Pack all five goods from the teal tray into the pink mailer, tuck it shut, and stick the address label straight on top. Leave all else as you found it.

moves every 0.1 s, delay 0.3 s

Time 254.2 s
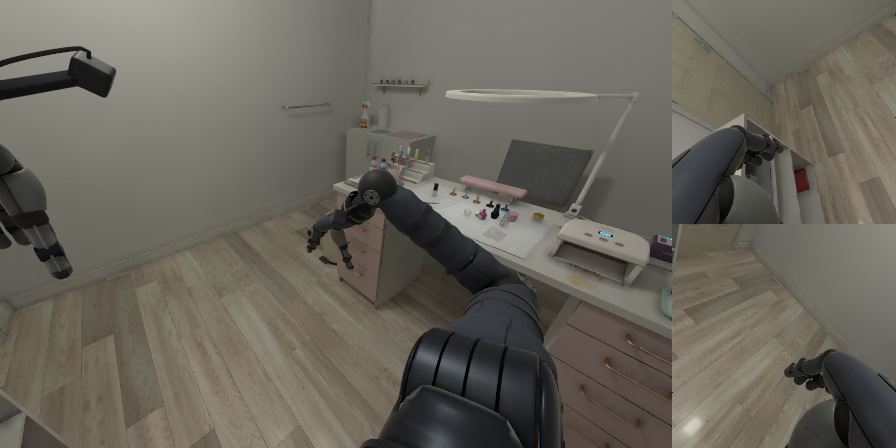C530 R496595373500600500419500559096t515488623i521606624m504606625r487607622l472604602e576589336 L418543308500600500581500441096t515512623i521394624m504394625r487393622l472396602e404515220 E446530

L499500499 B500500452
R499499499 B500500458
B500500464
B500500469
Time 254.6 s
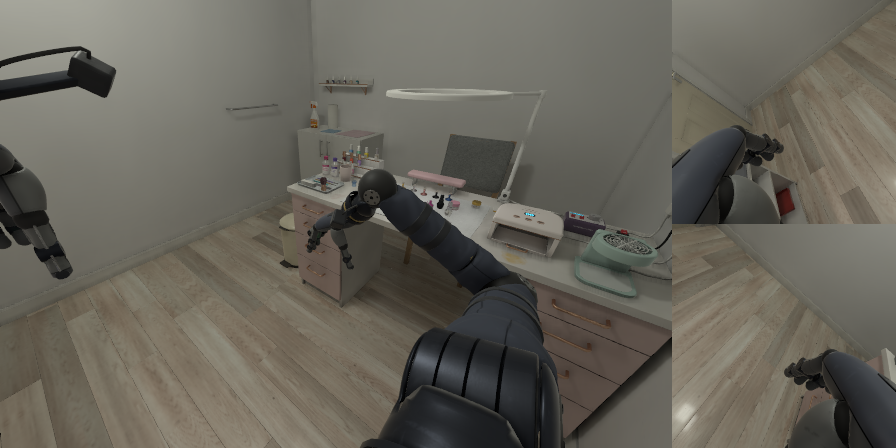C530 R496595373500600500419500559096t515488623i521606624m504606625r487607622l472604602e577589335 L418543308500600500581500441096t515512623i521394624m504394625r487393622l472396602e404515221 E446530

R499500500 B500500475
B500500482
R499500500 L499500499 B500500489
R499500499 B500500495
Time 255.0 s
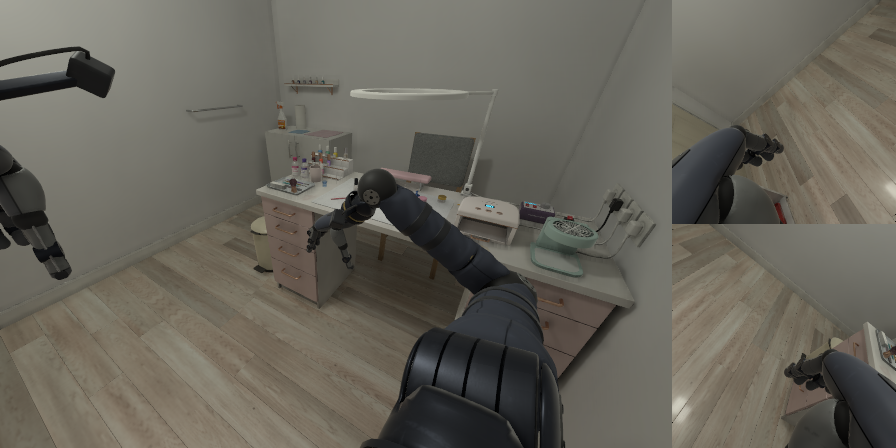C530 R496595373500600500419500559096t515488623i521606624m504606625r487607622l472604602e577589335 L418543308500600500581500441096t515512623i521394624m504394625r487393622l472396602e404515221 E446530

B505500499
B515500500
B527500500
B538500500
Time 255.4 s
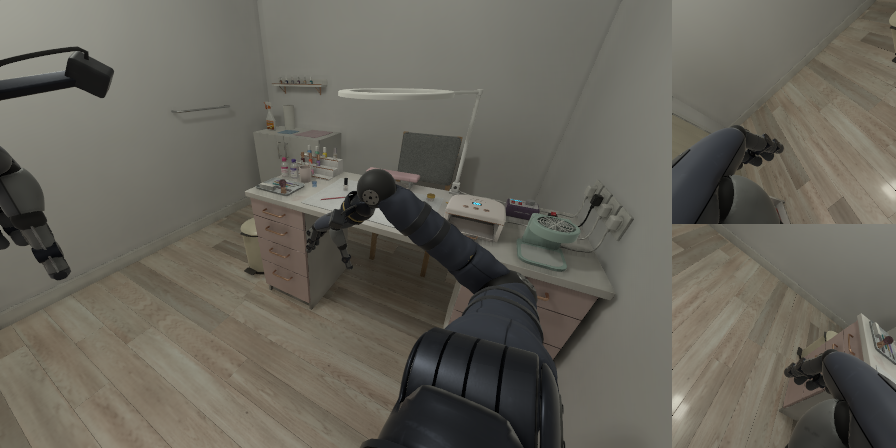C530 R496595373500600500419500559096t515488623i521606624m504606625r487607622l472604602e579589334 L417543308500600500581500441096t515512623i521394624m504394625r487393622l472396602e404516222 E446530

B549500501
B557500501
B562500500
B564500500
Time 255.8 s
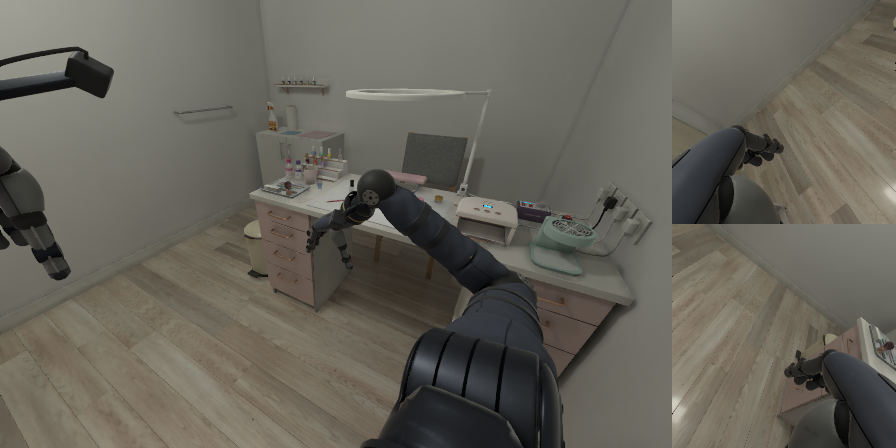C530 R495595373500600500419500559096t515488623i521606624m504606625r487607622l472604602e580589333 L417543308500600500581500441096t515512623i521394624m504394625r487393622l472396602e406516221 E446530

B565500500
B563500500
B559500500
B552500500
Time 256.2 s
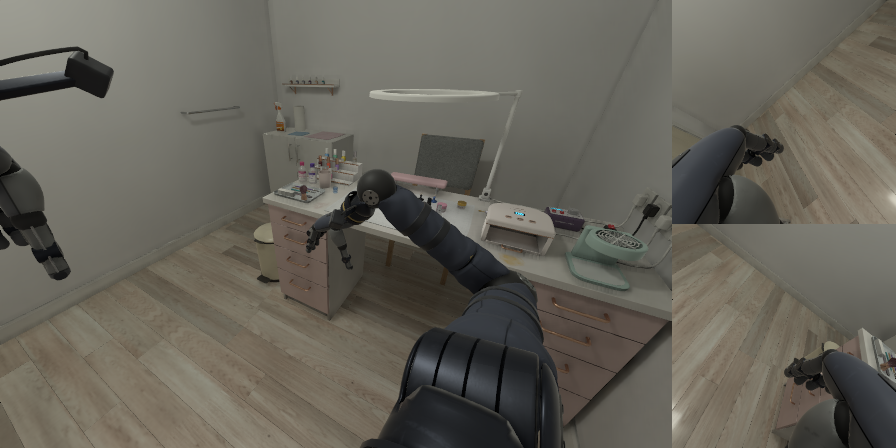C530 R496595373500600500419500559096t515488623i521606624m504606625r487607622l472604602e582589332 L417543308500600500581500441096t515512623i521394624m504394625r487393622l472396602e407516220 E446530

B542500500
B531500500
B520500500
hold
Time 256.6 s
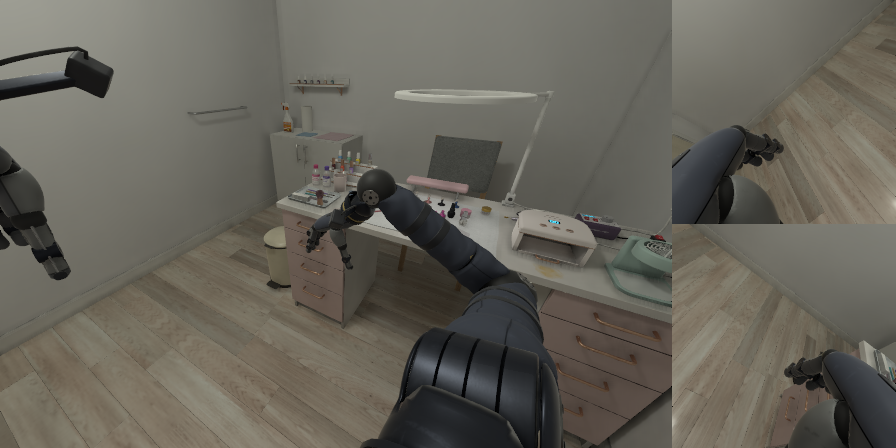C530 R496595373500600500419500559096t515488623i521606624m504606625r487607622l472604602e581589333 L418543308500600500581500441096t515512623i521394624m504394625r487393622l472396602e406515220 E446530

B502500504
B501500511
B503500520
B505500528
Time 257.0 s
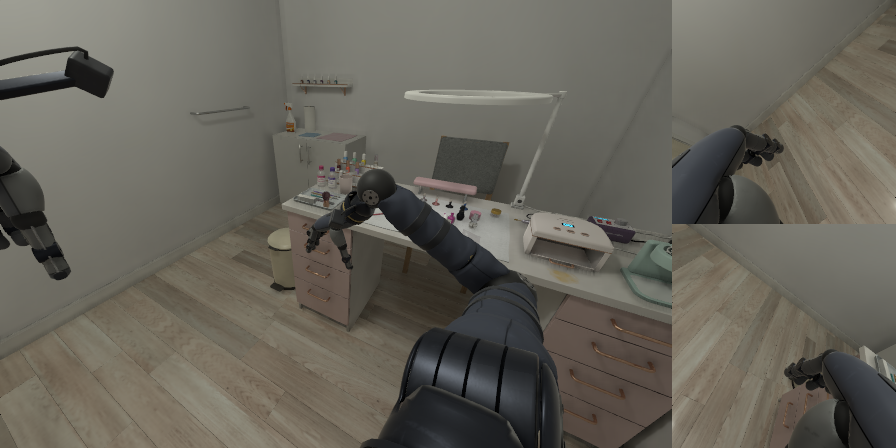C530 R496595373500600500419500559096t515488623i521606624m504606625r487607622l472604602e579589334 L418543308500600500581500441096t515512623i521394624m504394625r487393622l472396602e404515222 E446530

R497500500 L497501499 B507500535
B508500542
B509500548
B510500555
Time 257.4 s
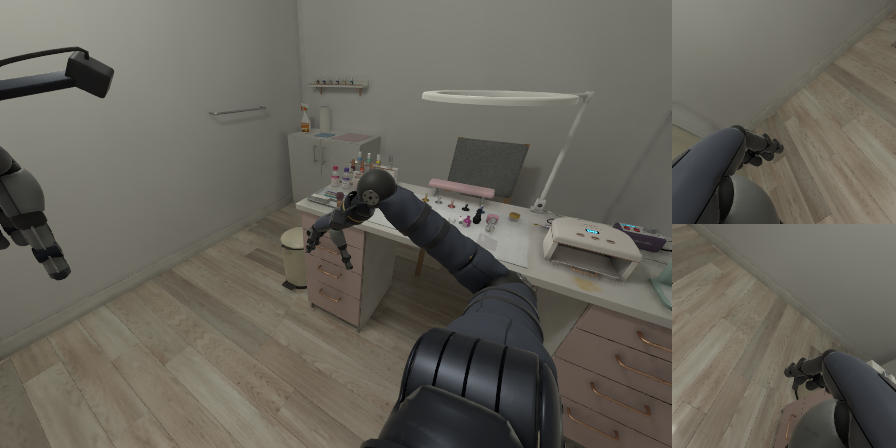C530 R496595373500600500419500559096t515488623i521606624m504606625r487607622l472604602e580589333 L417543308500600500581500441096t515512623i521394624m504394625r487393622l472396602e404516223 E446530

R499500500 B511501561
B513501566
B514501570
L499500499 B514501574
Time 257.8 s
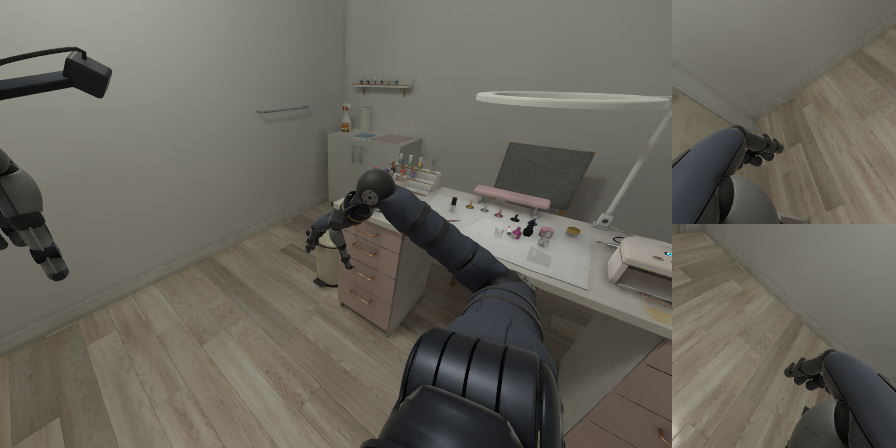C530 R495595373500600500419500559096t515488623i521606624m504606625r487607622l472604602e581589332 L417543308500600500581500441096t515512623i521394624m504394625r487393622l472396602e404516224 E446530

B515501578
R499499499 B515501580
L499499499 B516501582
B516501584
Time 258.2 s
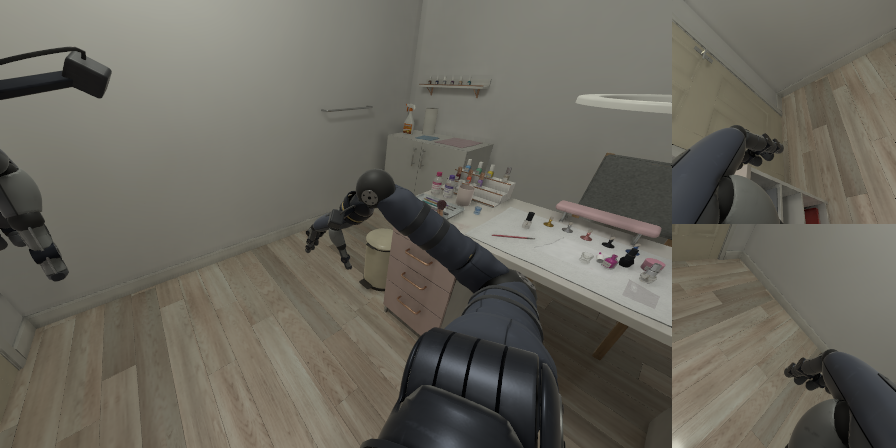C530 R495595373500600500419500559096t515488623i521606624m504606625r487607622l472604602e582589332 L417543308500600500581500441096t515512623i521394624m504394625r487393622l472396602e404516224 E446530

B516501585
B516501586
L500500499 B516501585
B516501583
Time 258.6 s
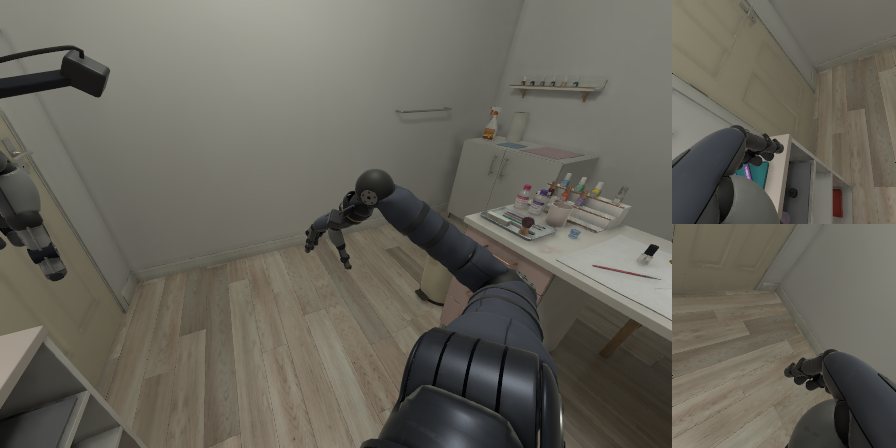C530 R495595373500600500419500559096t515488623i521606624m504606625r487607622l472604602e583588332 L417543307500600500581500441096t515512623i521394624m504394625r487393622l472396602e404516224 E446530

B516501581
B515501578
B514501574
B513501570
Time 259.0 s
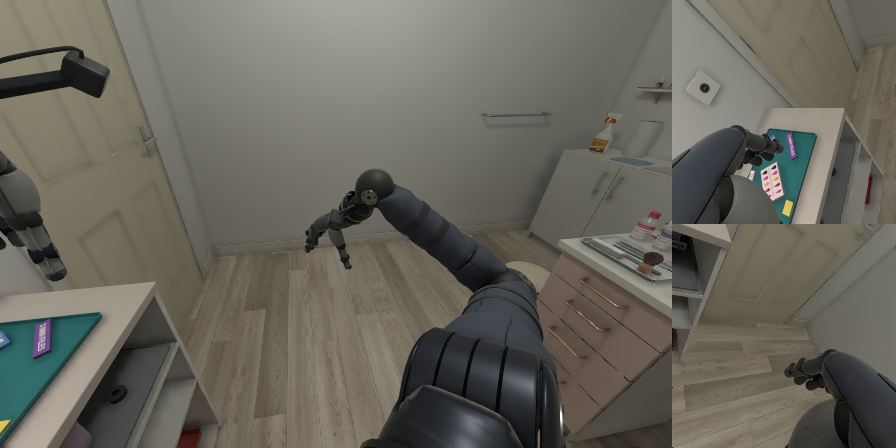C530 R495595373500600500419500559096t515488623i521606624m504606625r487607622l472604602e583588332 L417543307500600500581500441096t515512623i521394624m504394625r487393622l472396602e404516224 E446530

B513501565
B512501560
R501500500 L501500500 B510501553
B509501547
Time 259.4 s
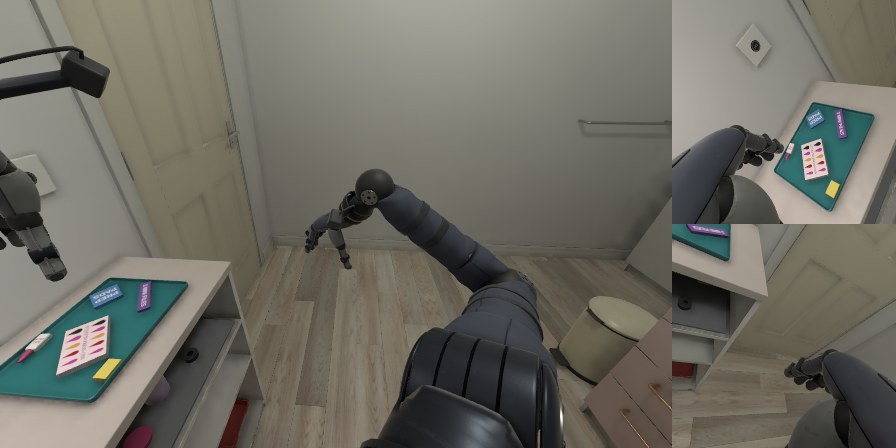C530 R495595373500600500419500559096t515488623i521606624m504606625r487607622l472604602e582588333 L417543307500600500581500441096t515512623i521394624m504394625r487393622l472396602e404516224 E446530

B508501540
L501499500 B506501533
R501500500 B505501525
B504501517
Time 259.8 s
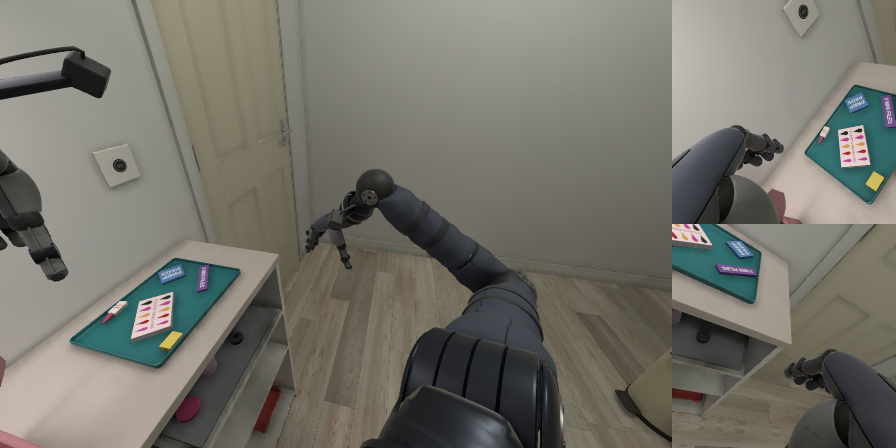C530 R495595373500600500419500559096t515488623i521606624m504606625r487607622l472604602e581588333 L417543308500600500581500441096t515512623i521394624m504394625r487393622l472396602e404516223 E446530

R502500500 L502500501 B502500510
L501500501
hold
hold
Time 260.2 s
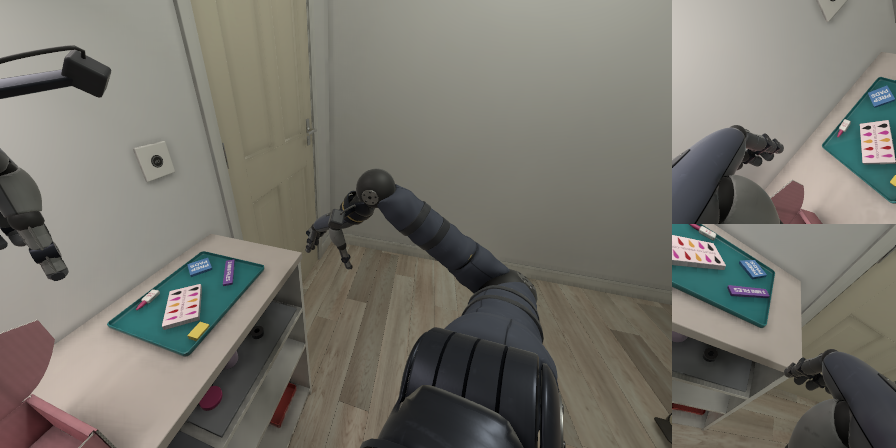C530 R495595373500600500419500559096t515488623i521606624m504606625r487607622l472604602e579589334 L417543308500600500581500441096t515512623i521394624m504394625r487393622l472396602e404516222 E446530

hold
hold
E513503
E540510
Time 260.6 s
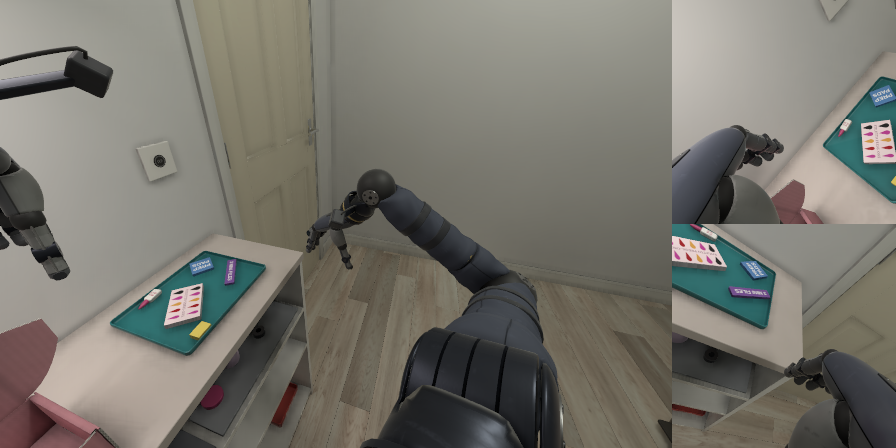C530 R496595373500600500419500559096t515488623i521606624m504606625r487607622l472604602e578589334 L417543308500600500581500441096t515512623i521394624m504394625r487393622l472396602e404516222 E446530

E574519
E605527
E625532
E630533
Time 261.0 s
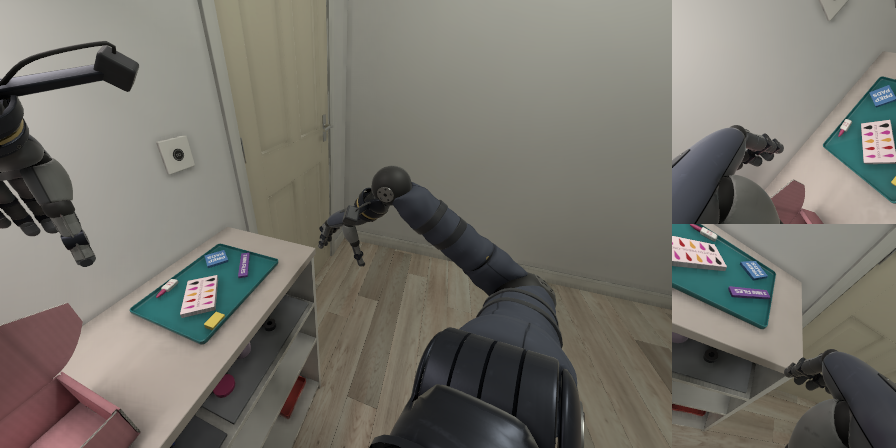C532 R508595373500600500425500566096t515488623i521606624m504606625r487607622l472604602e588588327 L425542315500600500575500434096t515512623i521394624m504394625r487393622l472396602e404515231 E451532

E619530
E593523
E558514
hold
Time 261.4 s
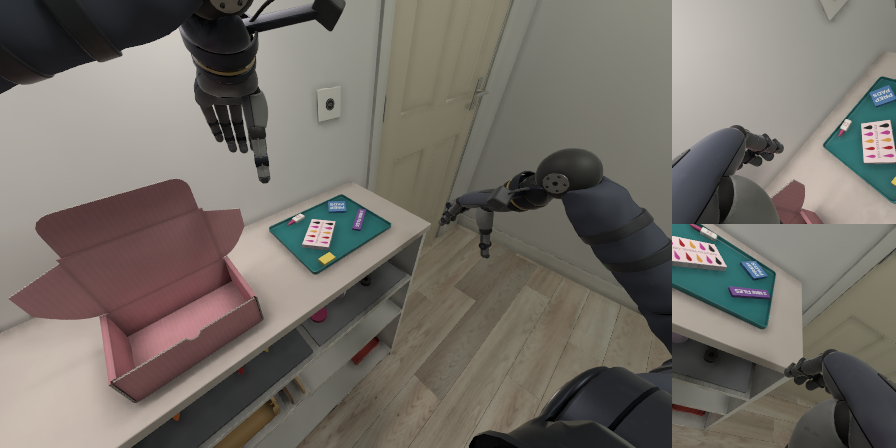C539 R579592350500600500467500594096t515488623i521606624m504606625r487607622l472604602e626586271 L478539341500600500533500406096t515512623i521394624m504394625r487393622l472396602e418512278 E480539

hold
hold
hold
hold
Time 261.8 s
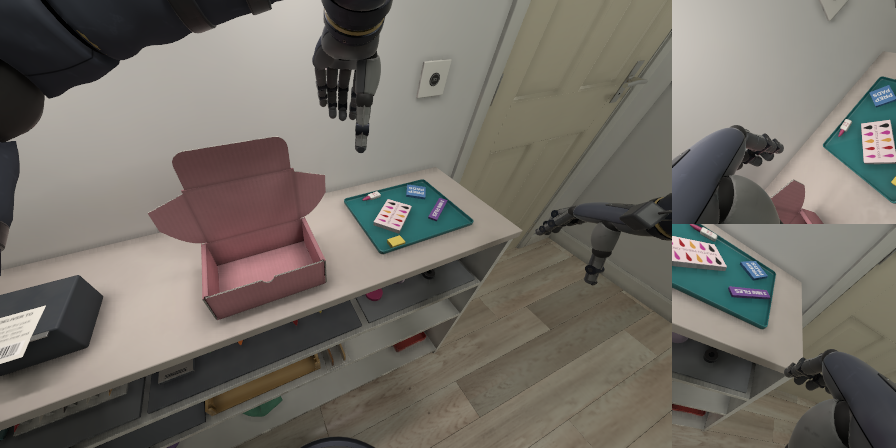C543 R608590326500600500492500600096t515488623i521606624m504606625r487607622l472604602e632584238 L508538343500600500508500400096t515512623i521394624m504394625r487393622l472396602e434511298 E495543

hold
L489512486
L476523473500499500500
L462520470500498500500
L453511474500497500500
L449504477499497500500e451504483
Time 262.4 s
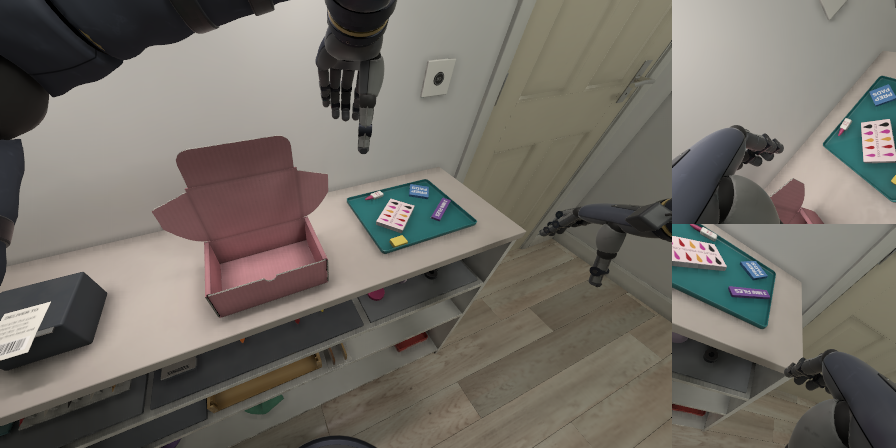C543 R608591326500600500493500600096t515488623i521606624m504606625r487607622l472604602e632584237 L507540341500600500507500400096t515512623i521394624m504394625r487393622l472396602e431511298 E495543

L448502478499497500500
L447500478
L447500479499498501500e453504469
L447500480499497501500e455501462
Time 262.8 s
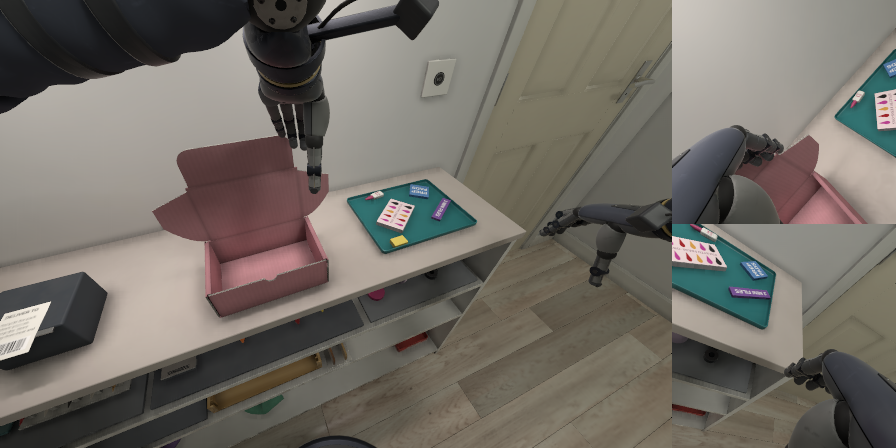C543 R608590326500600500493500600096t515488623i521606624m504606625r487607622l472604602e633584237 L489546330500600501511500401096t515512623i521394624m504394625r487393622l472396602e412514294 E495543

L448499479499497500500e457507462
L448500479499497500500e459516464
L447502481500497500500e461521463
L447503482500498501500e464524460
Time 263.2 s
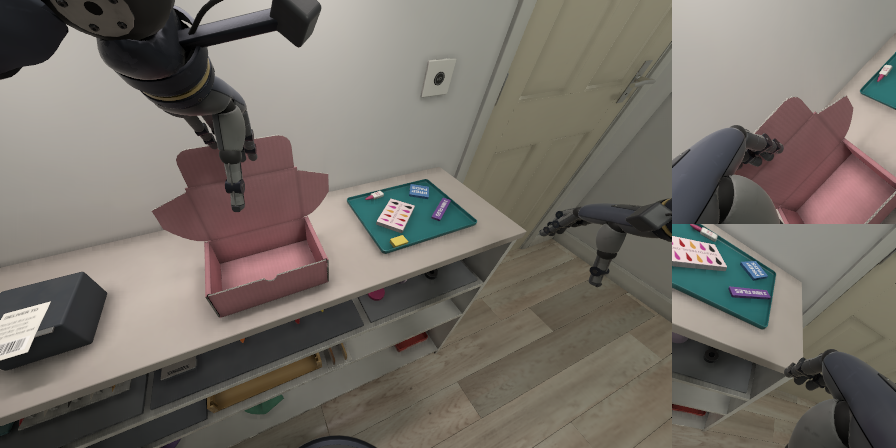C543 R608590326500600500493500600096t515488623i521606624m504606625r487607622l472604602e633584237 L466546321500600500514500401096t515512623i521394624m504394625r487393622l472396602e392516281 E495543

L448504482499498501500e467526458
L448506482499497500500
L448507483
L448509484500498501500
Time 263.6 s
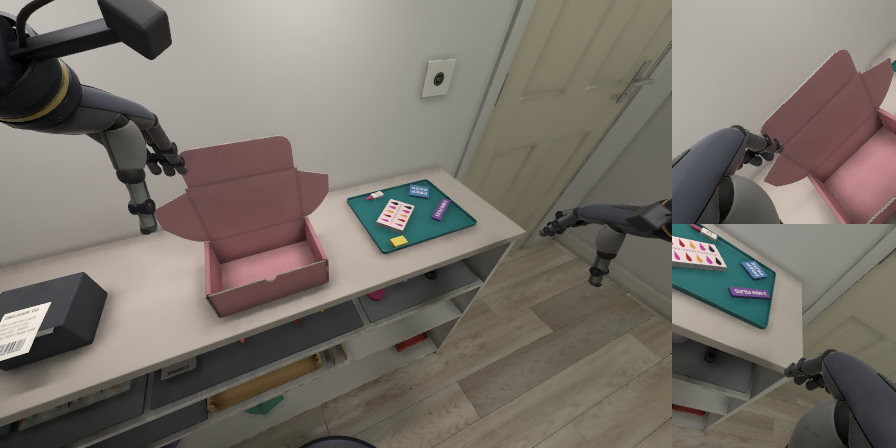C543 R608590326500600500493500600096t515488623i521606624m504606625r487607622l472604602e633584237 L444547313500600500518500402096t515512623i521394624m504394625r487393622l472396602e375525265 E495543

L448509485500497501500
L448510485
L451509486500498500500
L469506491
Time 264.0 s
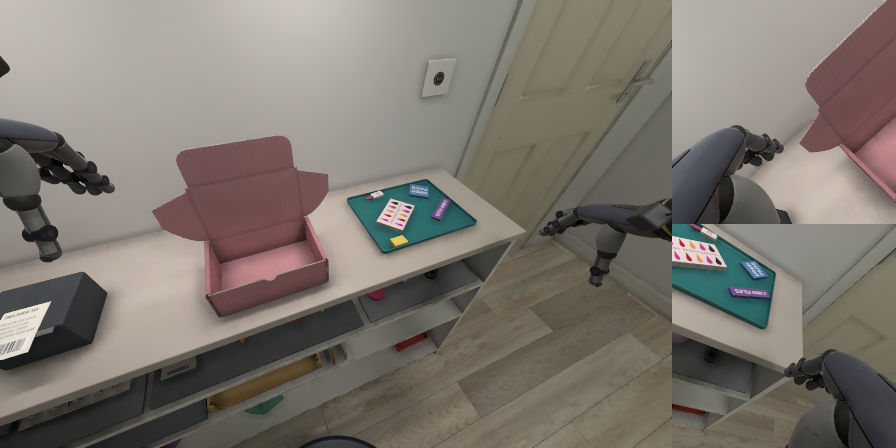C543 R608590326500600500493500600096t515488623i521606624m504606625r487607622l472604602e633584238 L421550306500600500522500402096t515512623i521394624m504394625r487393622l472396602e364538246 E495543

hold
hold
L502499501
hold
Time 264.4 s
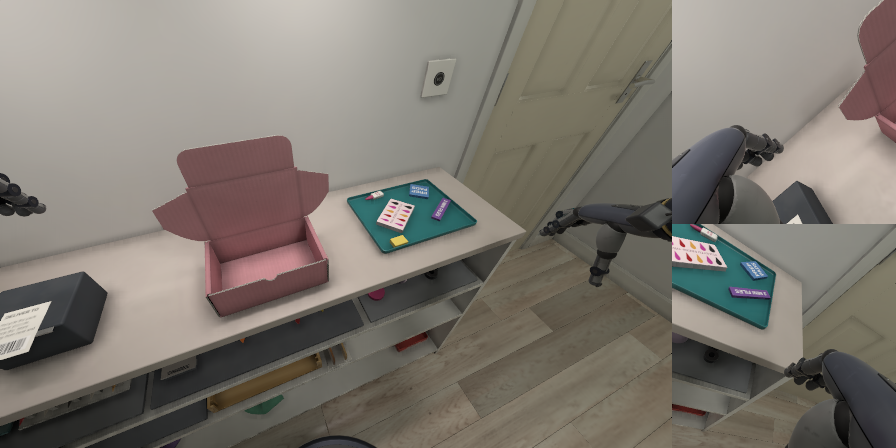C543 R609590326500600500493500600096t515488623i521606624m504606625r487607622l472604602e633584238 L402553300501600500524500403096t515512623i521394624m504394625r487393622l472396602e361550229 E495543

hold
L499500500
hold
hold
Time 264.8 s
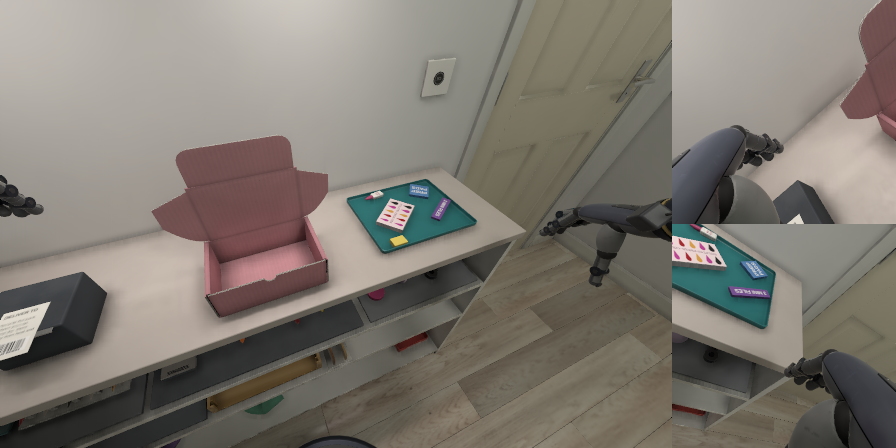C543 R608590326500600500493500600096t515488623i521606624m504606625r487607622l472604602e633584237 L402553300500600500524500403096t515512623i521394624m504394625r487393622l472396602e360550229 E495543

L500500499
hold
hold
L500499500
R499500501
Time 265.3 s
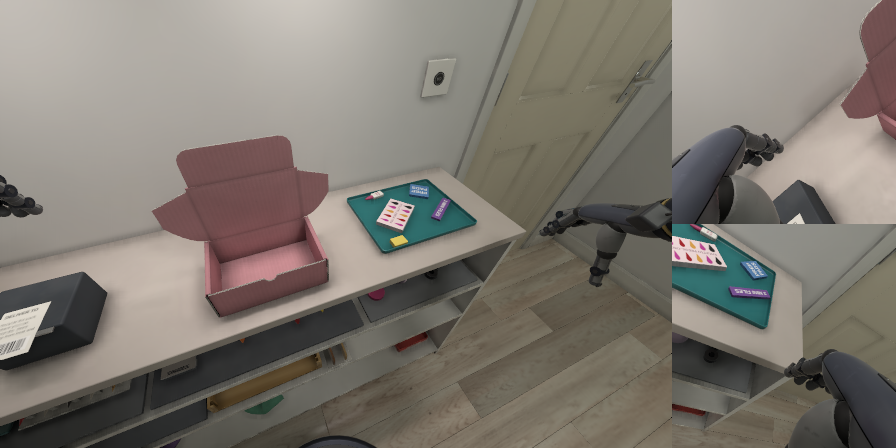C543 R608590326500600500493500600096t515488623i521606624m504606625r487607622l472604602e633584238 L402553300500600500524500403096t515512623i521394624m504394625r487393622l472396602e360550229 E495543

R497501502500499501500
R494502504500498502500e499503504
R492502506500497502500e498505507
R490502507500496503500e498505509
R487503508500496504500e498505510
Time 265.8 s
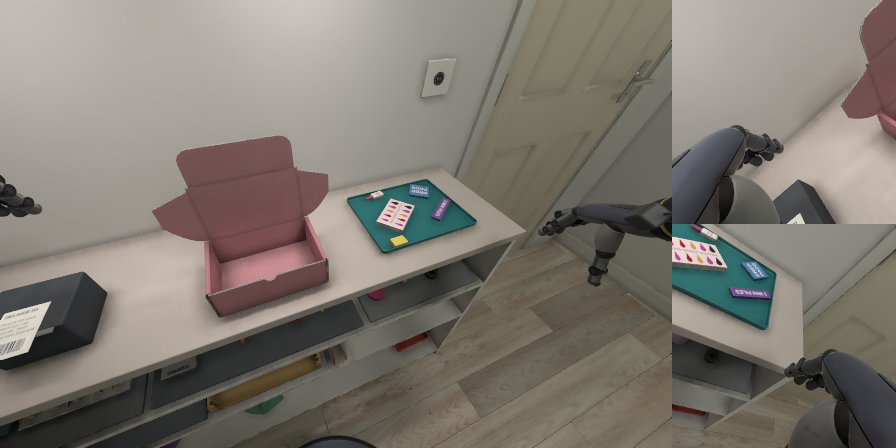C543 R608591326500600500492500600096t515488623i521606624m504606625r487607622l472604602e633584238 L402553300500600500524500403096t515512623i521394624m504394625r487393622l472396602e360550229 E495543

R484503510501495504500e497505512
R482502512501494504500e497505514
R480502513501493505500e496505516
R477502514501492505500e495506518
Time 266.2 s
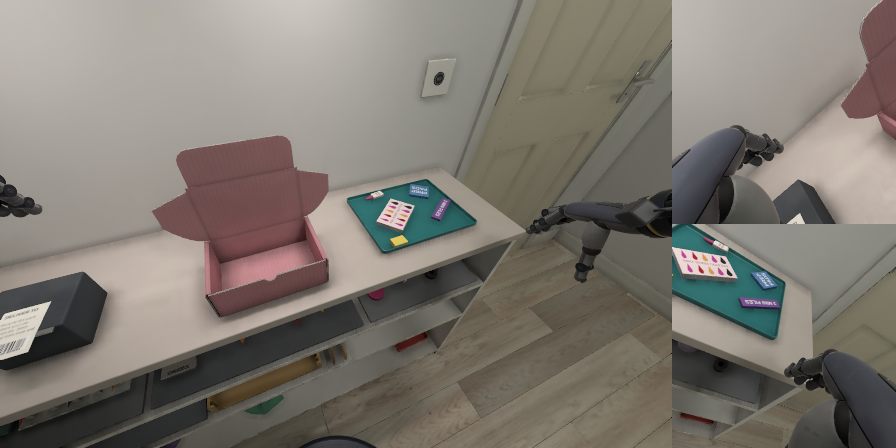C543 R603592329495600500487500599096t515488623i521606624m504606625r487607622l472604602e632586242 L402553300500600500524500403096t515512623i521394624m504394625r487393622l472396602e360550229 E495543

R475501515501492504500e495503520
R473499515501492504500e496500521
R471498515501491504500e495501522
R470497515501490504500
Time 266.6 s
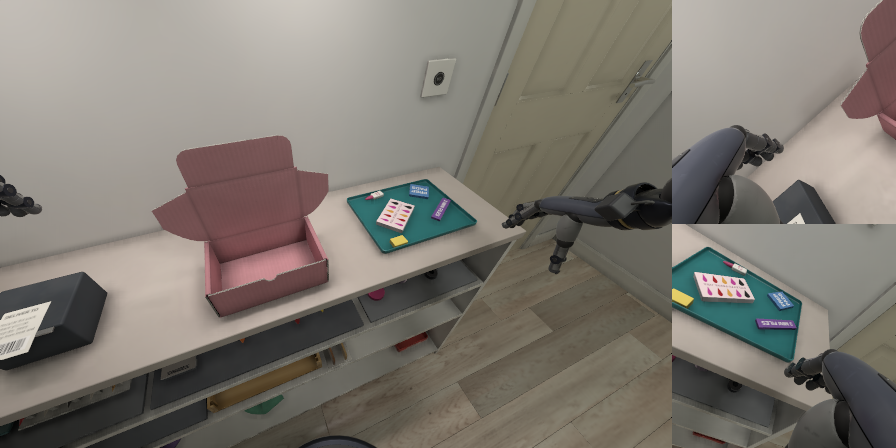C543 R594593335489599500477497597096t515488623i521606624m504606625r487607622l472604602e630588248 L402553300500600500524500403096t515512623i521394624m504394625r487393622l472396602e360550229 E495543

R470496515501490504500
R469495514501490503500e494495524
R469494513501490501500e496490524
R470493513501490501500e496488523
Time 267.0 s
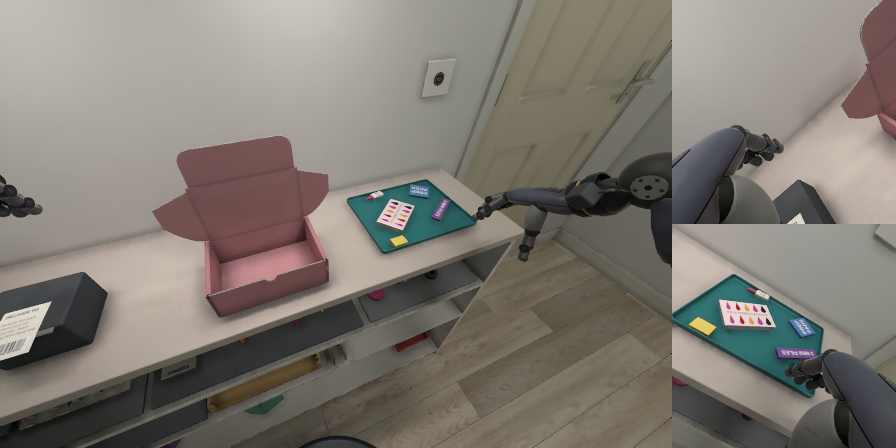C543 R582592341484599499464495593096t515488623i521606624m504606625r487607622l472604602e628587258 L402553300500600500524500403096t515512623i521394624m504394625r487393622l472396602e360550229 E495543

R471492512502491501500e495487522
R472492511502491500500e495485521
R474492510502492498500e495483521
R477491509501492498500e495482520
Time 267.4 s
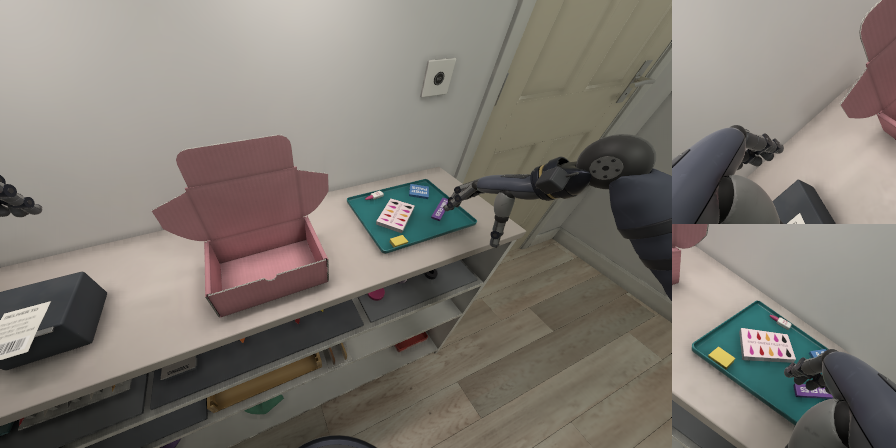C543 R569590347482598497450494587096t515488623i521606624m504606625r487607622l472604602e626584269 L402553300500600500524500403096t515512623i521394624m504394625r487393622l472396602e361550229 E495543

R480491508501493498500e496480517
R483492508502494497500e496480515
R485492507502495496500e496478514
R488492506502495496500e496479512
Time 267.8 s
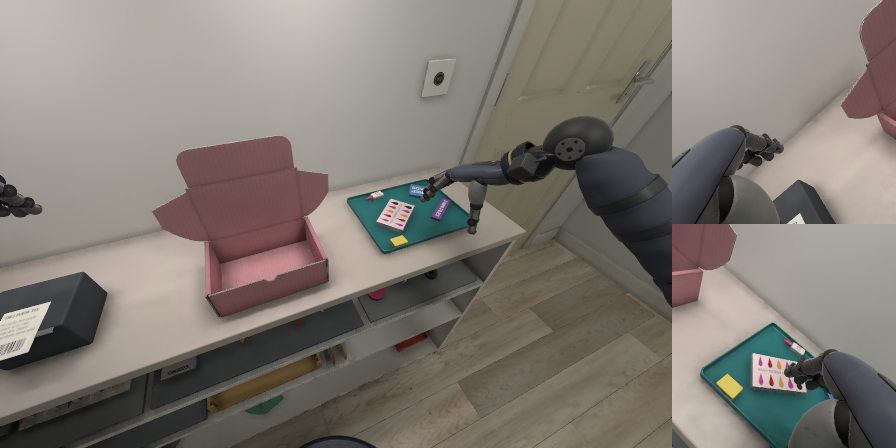C543 R558586352484599496440493579096t515488623i521606624m504606625r487607622l472604602e624577279 L402553300500600500524500403096t515512623i521394624m504394625r487393622l472396602e360550229 E495543

R491492506501496496500e497481509
R493493506501497496500e497481508
R495494505501498497500e497482507
R496494504501498497500e498484505
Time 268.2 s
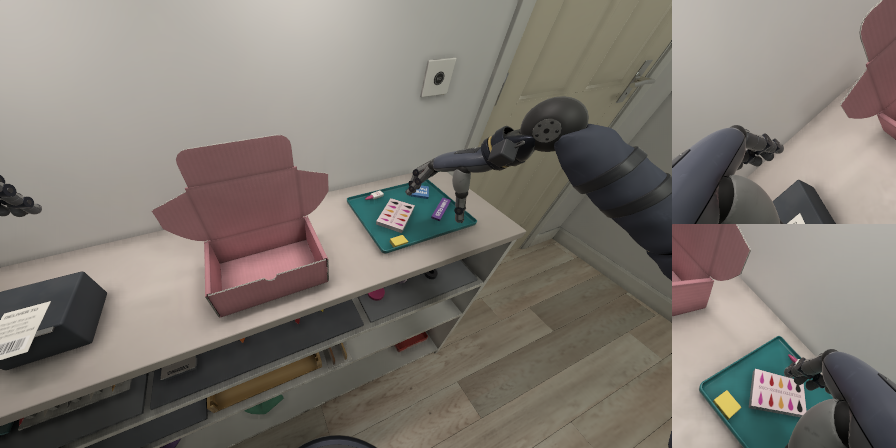C543 R551583355490600497433495574096t515488623i521606624m504606625r487607622l472604602e622568285 L402553300500600500524500403096t515512623i521394624m504394625r487393622l472396602e360550229 E495543

R498495504501499497500e498485504
R499495504502499497500e500487501
R500496503501499498500e500489501
R500497502e500493501
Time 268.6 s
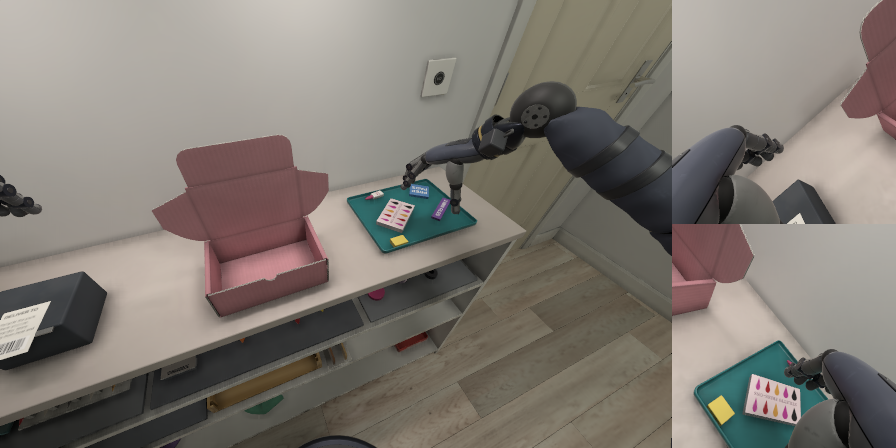C543 R549580357496600498430498571096t515488623i521606624m504606625r487607622l472604602e621560288 L402553300500600500524500403096t515512623i521394624m504394625r487393622l472396602e361550229 E495543

R500498501500500499500e499496501
R500499501e499498500
Re500499500
R500500500
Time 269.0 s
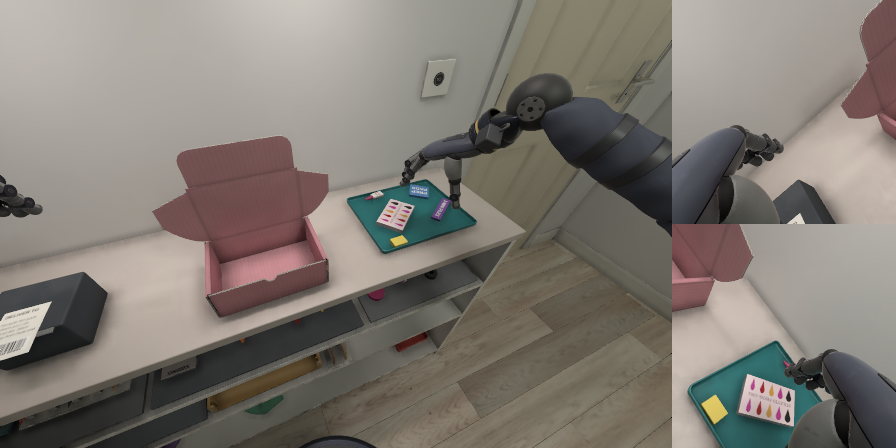C543 R549579359499600499429500570096t515488623i521606624m504606625r487607622l472604602e620555289 L402553300500600500524500403096t515512623i521394624m504394625r487393622l472396602e360550229 E495543

L500500500
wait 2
Rr500498500
Ri501500500m501500500r500475500l501490505
Ri502500500m502500500r501445484l504460505
Rr502440459l507438484
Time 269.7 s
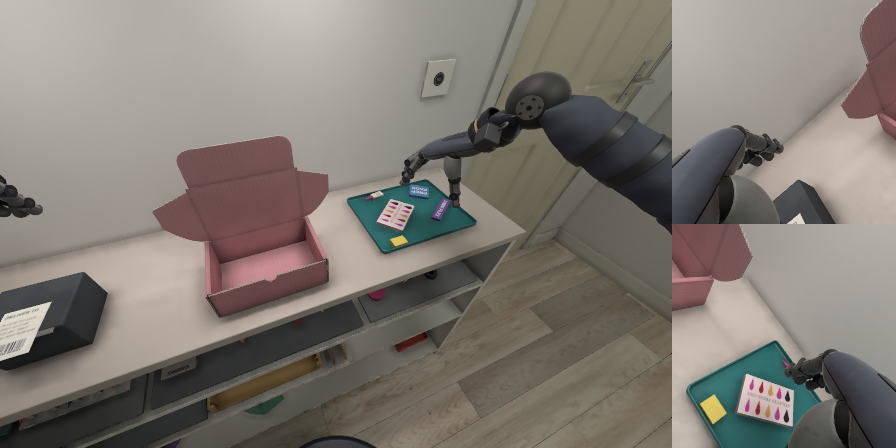C543 R549579359500600500429500570096t515488623i521606624m504606625r487607622l472604602e620555289 L402553300500600500524500403096t515512623i521394624m504394625r487393622l472396602e360550229 E495543

Ri502500500r503460446l506447457
Rr501486460l503474455
Rr501498483l500496472
Rr500500495l500501491
